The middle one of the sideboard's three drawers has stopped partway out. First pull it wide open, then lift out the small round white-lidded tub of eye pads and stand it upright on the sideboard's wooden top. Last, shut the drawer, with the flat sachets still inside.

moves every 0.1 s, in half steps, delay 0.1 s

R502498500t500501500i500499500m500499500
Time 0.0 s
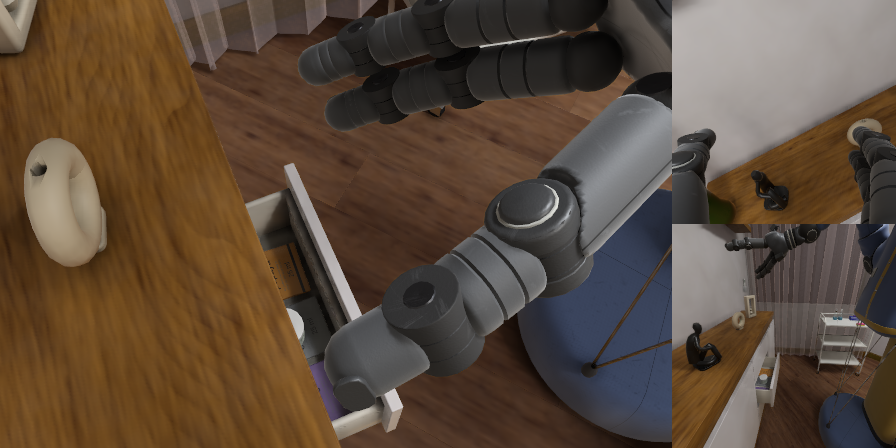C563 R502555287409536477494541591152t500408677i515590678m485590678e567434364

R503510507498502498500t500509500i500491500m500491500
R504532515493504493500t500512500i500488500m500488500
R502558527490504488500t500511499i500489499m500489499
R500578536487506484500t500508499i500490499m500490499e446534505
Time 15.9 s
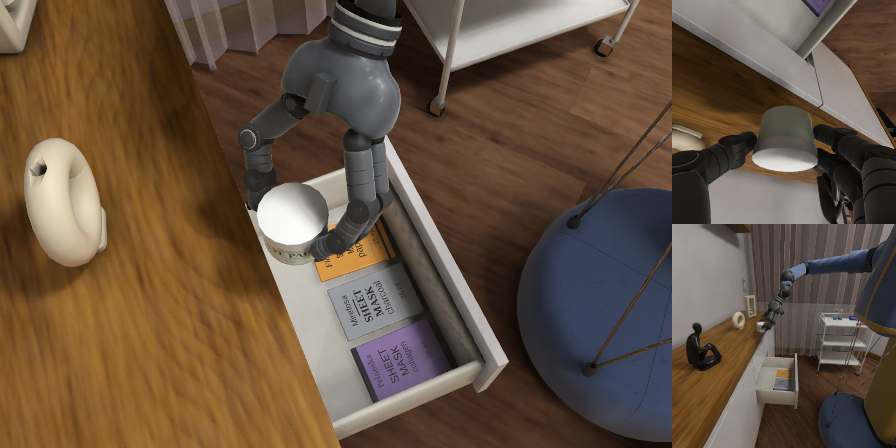C563 R485639325465579449582500443063t500457677i515543678m485542678e502544474

R406498456500514502500
R416512459500510502500
R431526466500508502500
R457538479500506500500e492524472
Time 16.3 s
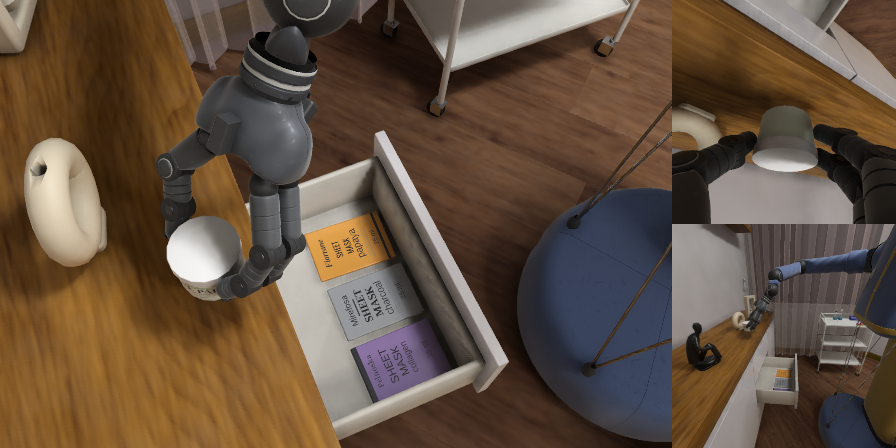C563 R466639316460579453576499435063t500457677i515543678m485542678e498544462

R484538489
R498524498
hold
hold
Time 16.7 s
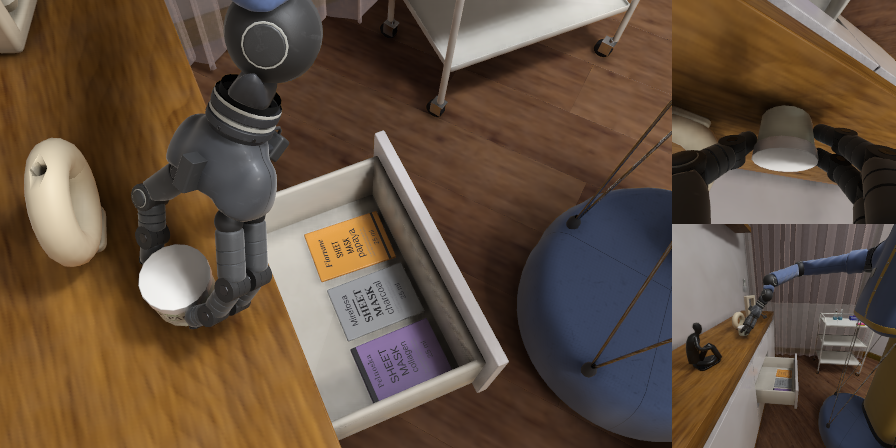C563 R460647313459579454574499433063t500457677i515543678m485542678e497548458

hold
hold
R502502498
R502506498
R502508498
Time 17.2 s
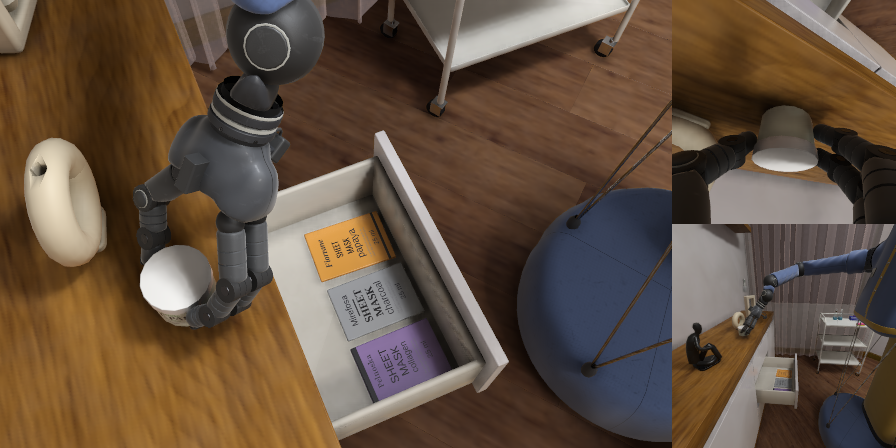C563 R460647313459579454574499433063t500457677i515543678m485542678e497548458

R502508498
R502508498
R502508498
R502508498
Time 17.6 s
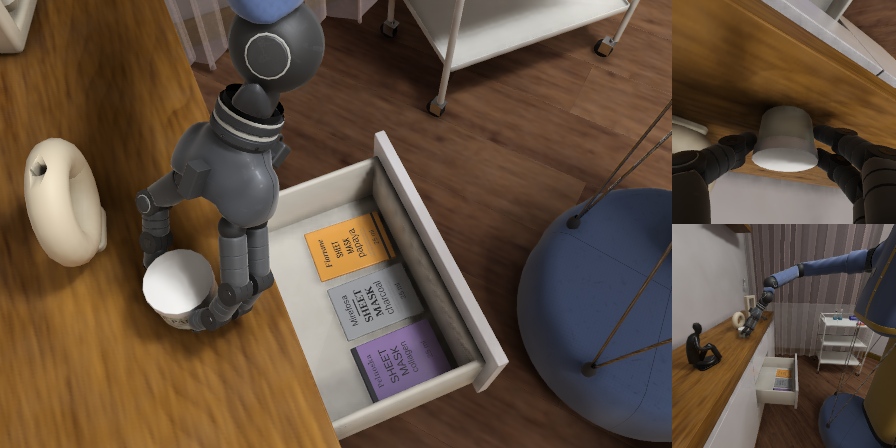C563 R460650313459579454574499433063t500457677i515543678m485542678e497550458

R502510500
R502496500
hold
hold
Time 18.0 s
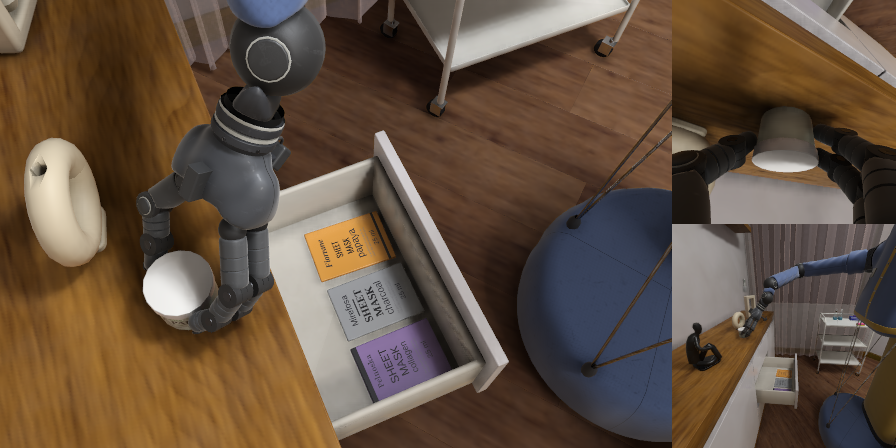C563 R459650313459579454574500433063t500457677i515542678m485542678e498551458

hold
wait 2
R504496499t500505499i500496500m500496500
Rt500501500i500499500m500499500
R504494501t500499500i500501500m500501500
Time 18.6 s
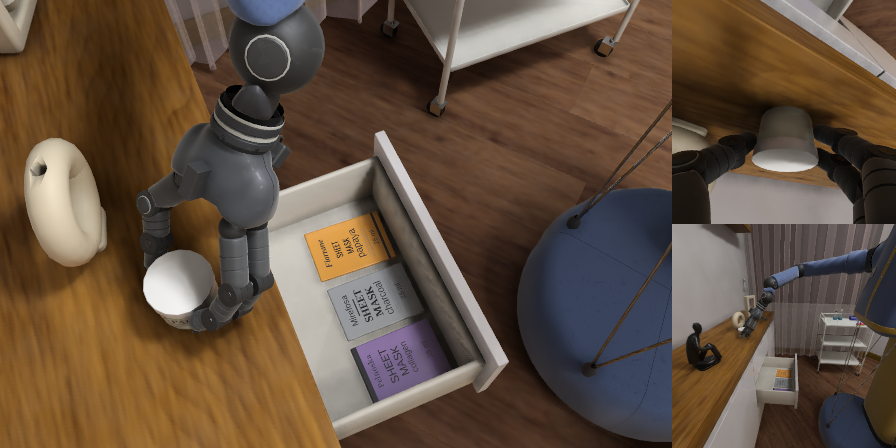C563 R460650313459579454574499433063t500457677i515543678m485543678e498551458

R504492501t500497500i500503500m500503500
R504492501t500496500i500504500m500504500
R506492501t500492500i500507500m500507500
R511484508t500490500i500509500m500510500
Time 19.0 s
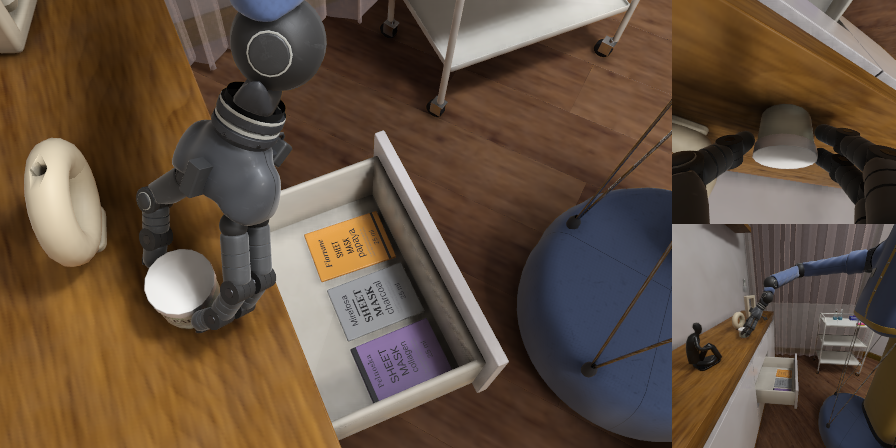C563 R460649313459579454574499433070t500453677i515546678m485546678e498550458

R520470515m500508500
R532452528
R545442536i500502500e511468540
R562450543e512468547
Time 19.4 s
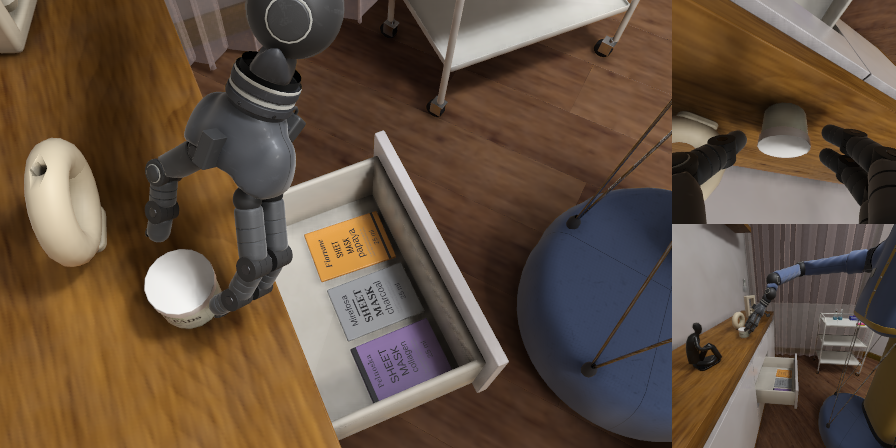C563 R465642318459579454574499433087t500444677i515553678m485554678e499547462

R575470547500498502500e517482554
R583504549500496502500
R586532545500496502500
R588552541498496500500
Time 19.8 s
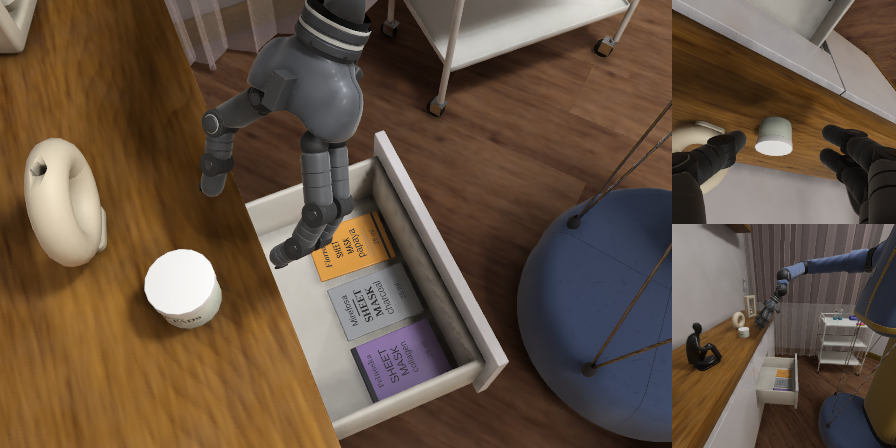C563 R480639328459578453575500434088t500444677i515554678m485555678e502543473

R587554539498494500500e524544551
R587556539498494502500e526544551
R587556539498494502500
R589558537498494502500
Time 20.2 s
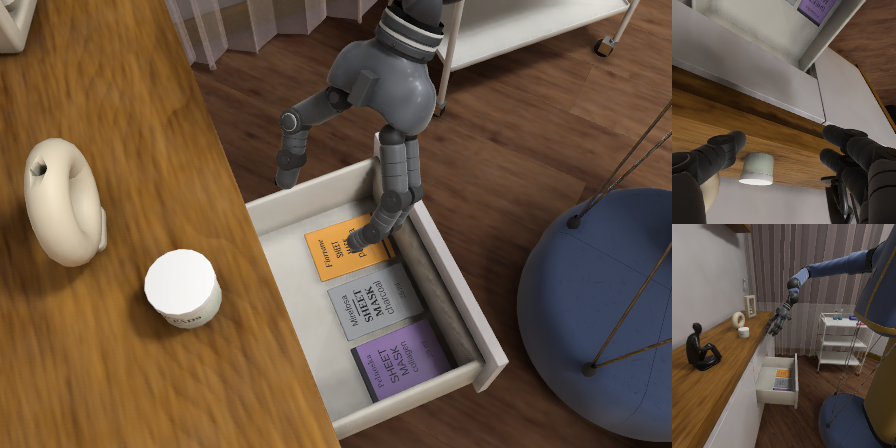C563 R498651337459577450577500437088t500444677i515554678m485555678e506552482

R587560539
R583562538498496502500e543566556
R579564538498496502500
R577568537498496502500
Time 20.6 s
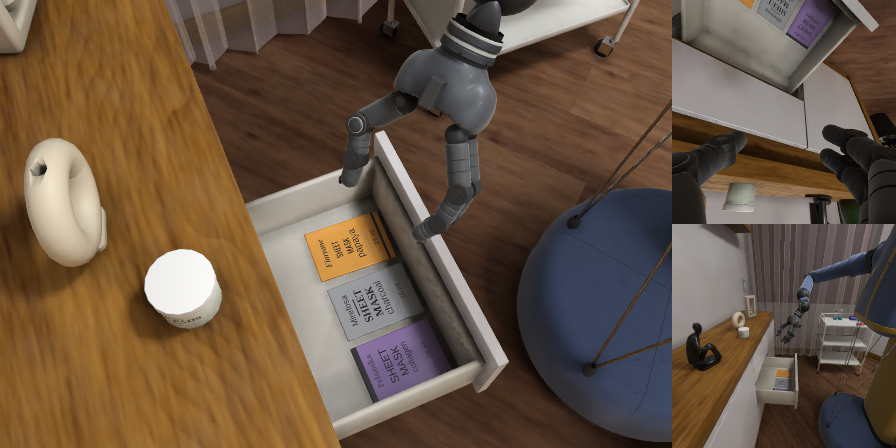C563 R515664345460576448579500439088t500444677i515554678m485555678e513566492

R575570535498494502500
R573576535e565576560
R569580534498496502500e566574552
R564582531498496502500e567574546
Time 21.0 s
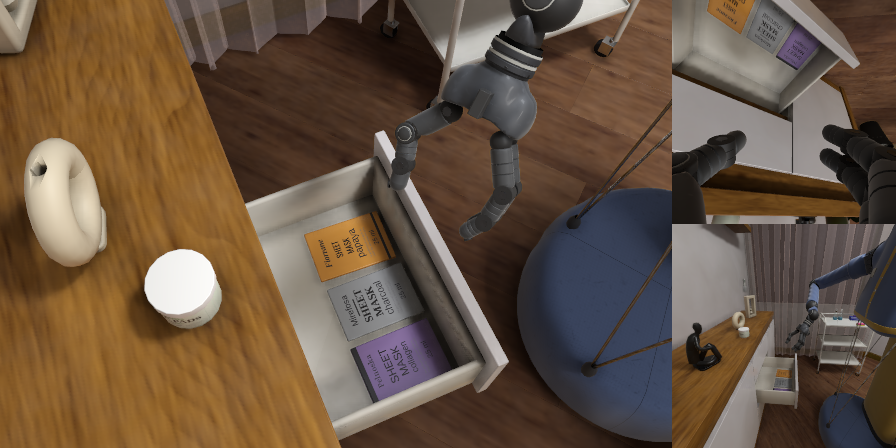C563 R531679353461575446581500442088t500444677i515554678m485555678e524582503

R562584531496496501500e567574536
R558588530e560568528
R554592527497498504500e554566519
R551594525497498504500e547562510
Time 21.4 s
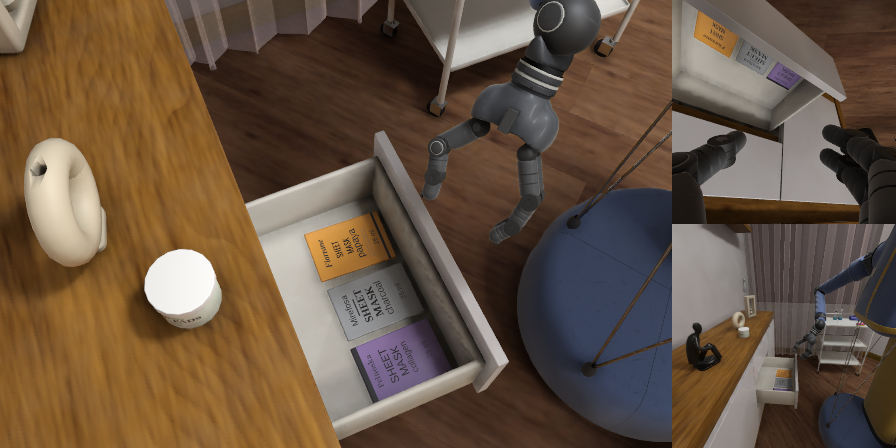C563 R543698359462574445582499443088t500444677i515554678m485555678e536597510

R549596524498498502500e542556505
R547596524498498502500e538554500
R547596524e535552496
R547596524500498502500e534550492
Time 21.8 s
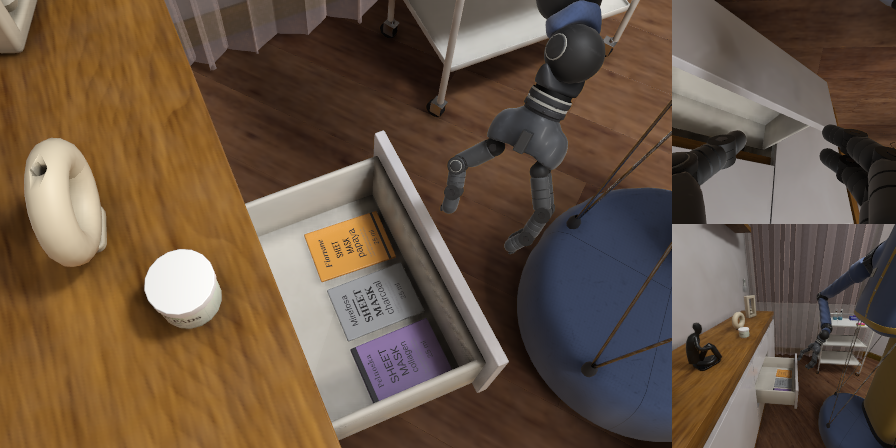C563 R553718365462573443583500445088t500444677i515554678m485555678e545609510

R545596522500498502500e532548489
R539596521500498502500e529546487
R530592517498498502500e521542481
R499574504
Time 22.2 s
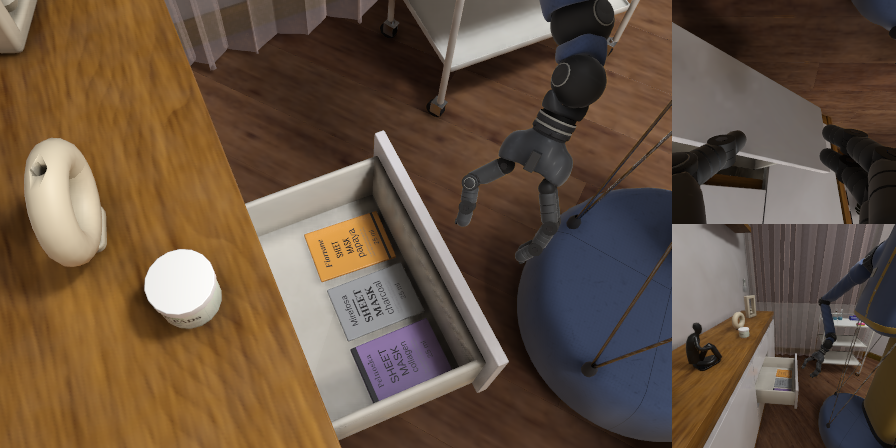C563 R562739369463572442584500446088t500444677i515554678m485555678e552620507

R471554491
R456530482
R460514483
R478502488
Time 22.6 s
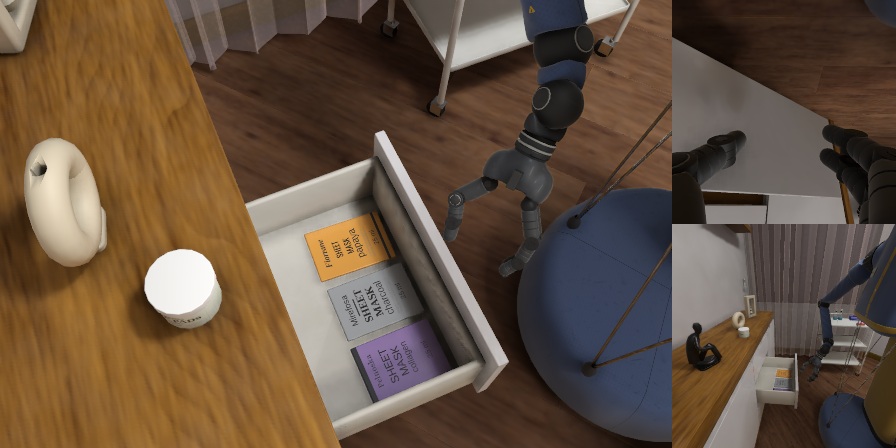C563 R556749368463571441584500446088t500444677i515554678m485555678e552625502

hold
hold
R487498494
R472498487e479490490
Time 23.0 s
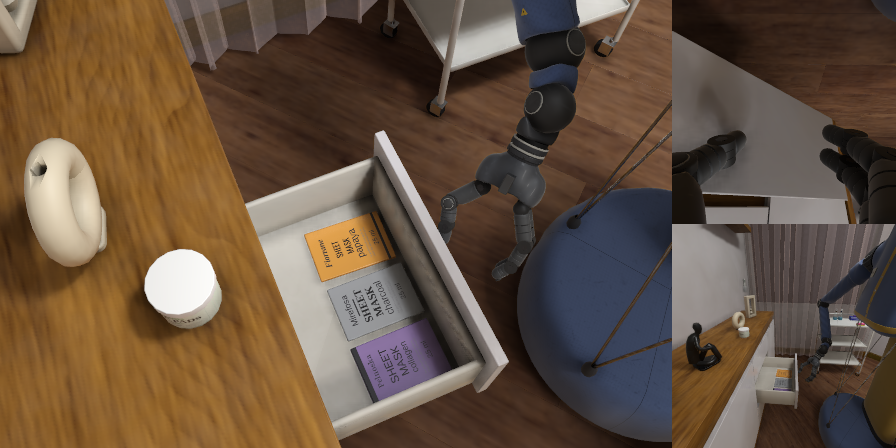C563 R554750367463572441584500446088t500444677i515554678m485555678e551625502

R449496477
R432496468
R415496461t500498500
R401496459t500498500e457480468
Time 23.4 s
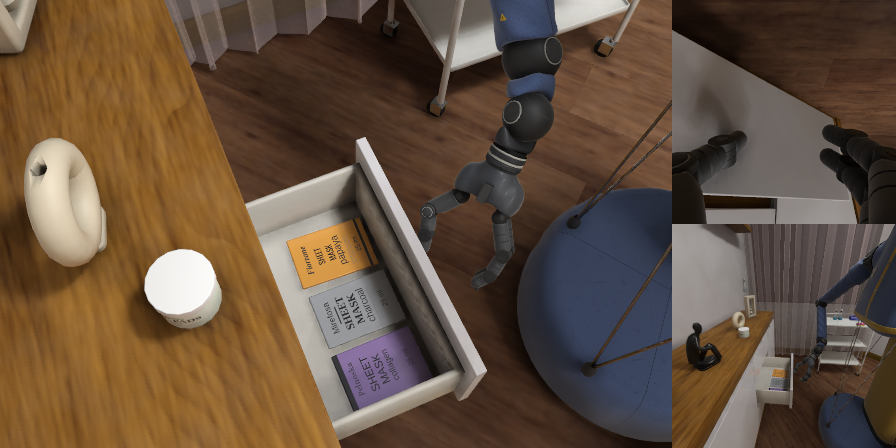C563 R543750362463572441584500446087t500445677i515554678m485555678e546623498

R396496456t500497500e452478461
R396496456e456480462
R396494456t500496500e460484461
R398494456e462486459
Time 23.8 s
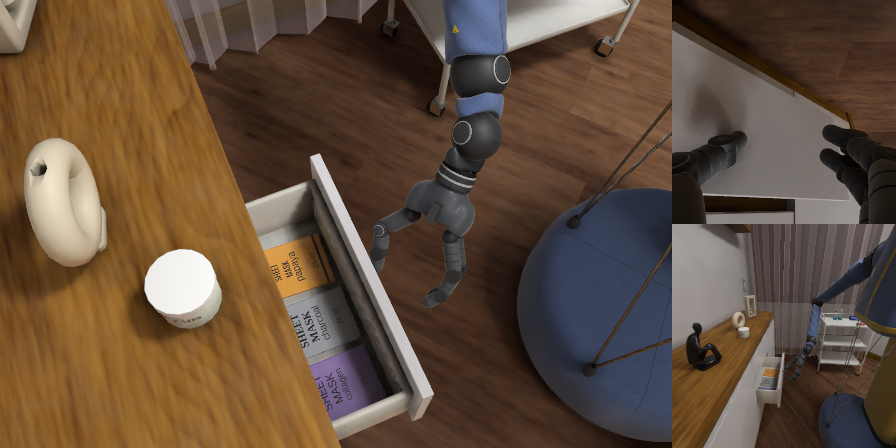C563 R522750353463572441584500446086t500446677i515554678m485555678e538620491

R396494456e463488457
R400496457t500496500e465488456
R409494460e469490456
R422494467t500496500
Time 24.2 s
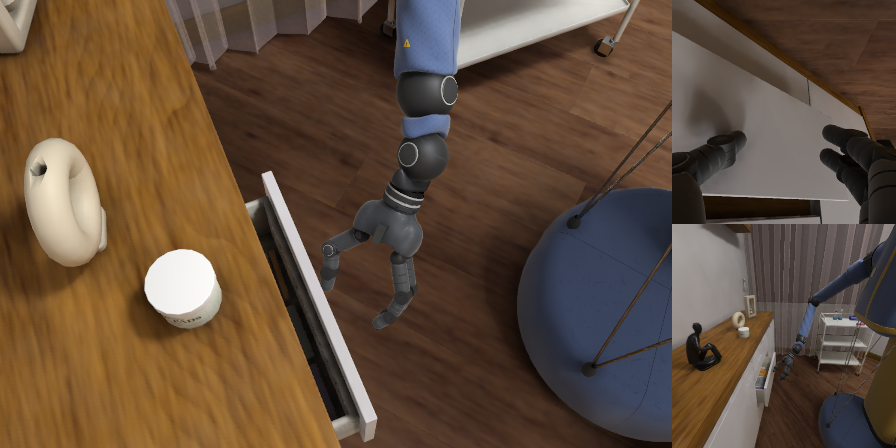C563 R502750345463572441584499446088t500444676i515554678m485555678e531618482

R441496476
R456496482
R470496487
R478496488t500498500
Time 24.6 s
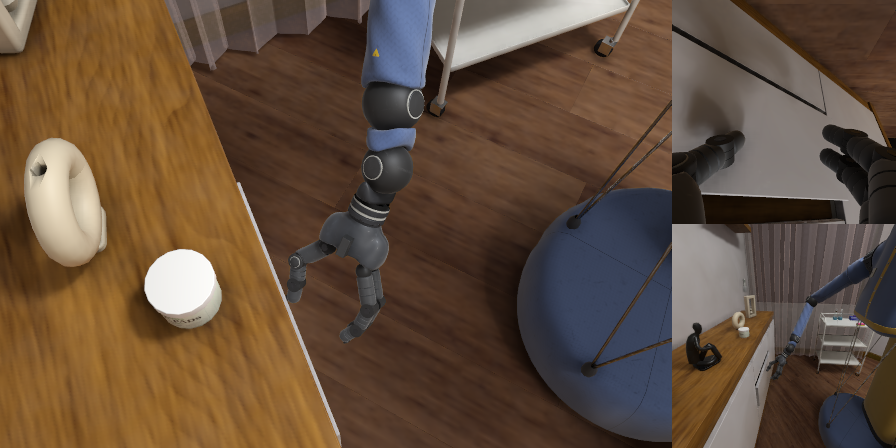C563 R490750340463572441584500446089t500443676i515554678m485555678e527617476

R485498493t500499500
R489498494
R492498497
R493496495t500499500
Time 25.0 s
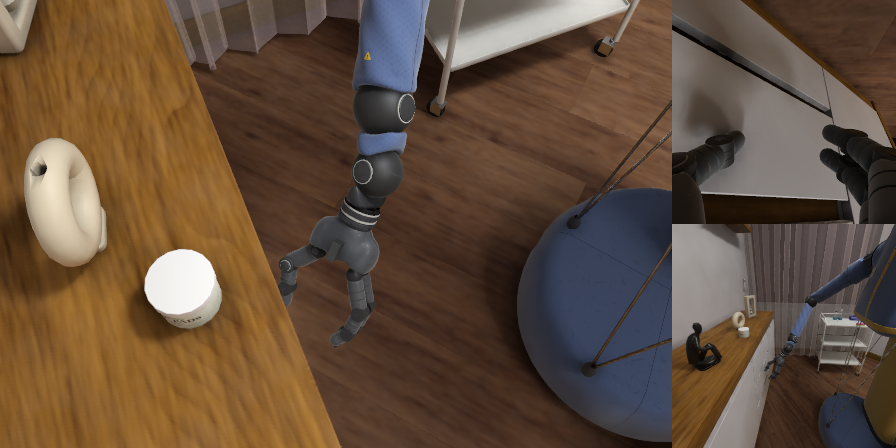C563 R487750339463572441584500446089t500443676i515554678m485555678e526617474

R491496494
R491496492
R491496492t500497501
R491496490
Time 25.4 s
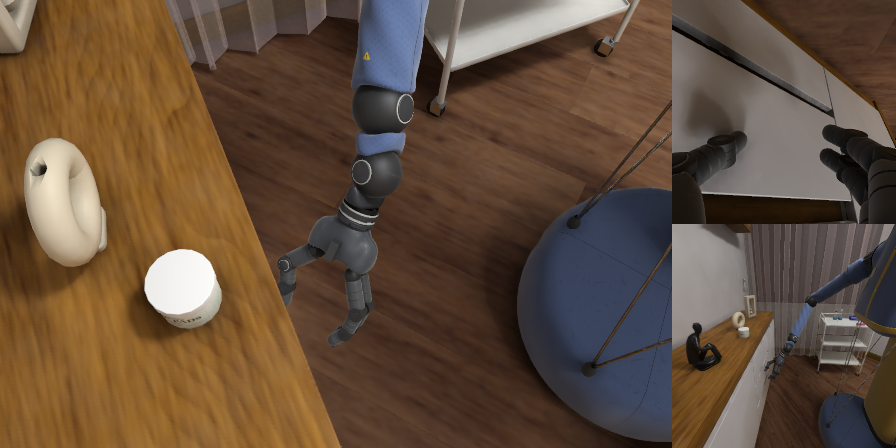C563 R486750339462572442584500445086t500446676i515554678m485555678e526617474

R490496490
Rt500494501
R490496488
Rt500493501
Rt500492501
Rt500491501
